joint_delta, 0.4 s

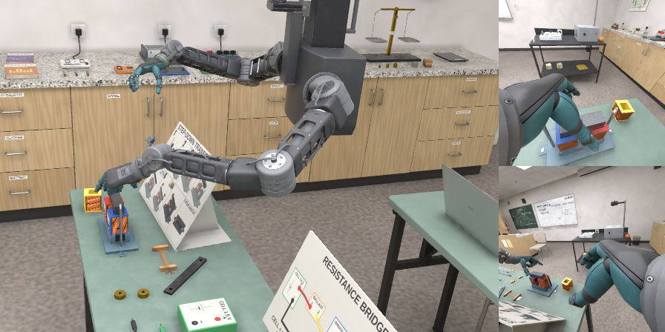R joints 13 62 -1 106 -76 53 -172, 543 -304 347, 6 72 -69, 95 17 25, 69, tips 15 5 124, 21 88 126, 4 89 125, -12 89 122. L joints 56 44 -67 86 57 -38 64, 669 149 174, 7 -59 -81, -99 -14 1, 70, tips 15 12 123, 15 -103 124, 6 -43 77, -10 -40 66. Torso joints 414. Base. Camera 690 1808 1024, -23 -88 -42, -97 22 8

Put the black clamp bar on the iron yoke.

R499500501501500500500499t500500500i500500500m500500500 L543518502519572443412479t500484500i500513501m500500498r500500499 B500500500
